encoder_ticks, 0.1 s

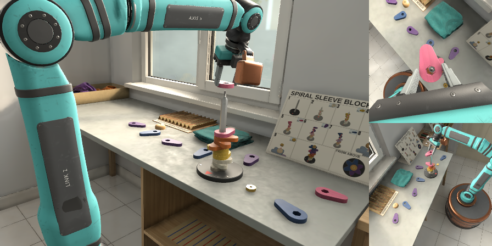R joints 8 -11 99 23 83 109, 579 13 333, 20 37 -91, 88 -48 0, 55. Base. Camera -186 -596 467, 66 70 -28, 73 -68 3
2142,1922,3174,2314,2998,3291,55,0,0,2048

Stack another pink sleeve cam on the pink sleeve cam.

2144,1920,3190,2315,2985,3283,49,0,0,2048
